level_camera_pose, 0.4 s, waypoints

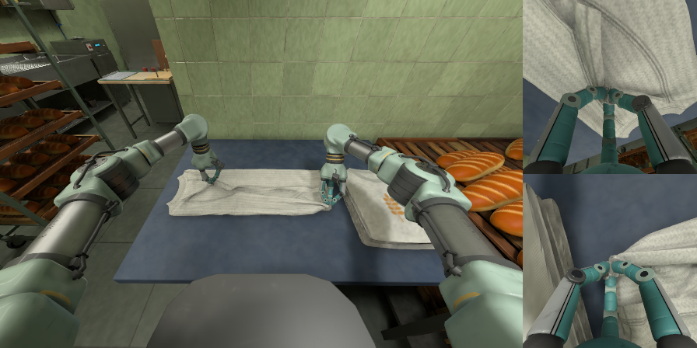R 264 524 421, 0 88 -48, -67 35 65, 3, tips 0 -8 148, 9 6 147, -9 7 147. L -215 510 522, 0 100 -1, -9 -1 -100, 5, tips 0 5 147, 11 -8 146, -11 -8 147. Base. Head 0 42. Camera 561, 0 67 74, 100 0 0
R566631355500588452433535565003t500500500i500500500m500500500 L446627381500600499491499400005t500500500i500500500m500500500 B500500500 E500500

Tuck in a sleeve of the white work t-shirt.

R566632355500588452433536565013t500519488i477485483m521486485 L446632383500600500491500400008t500483490i480513486m521514486
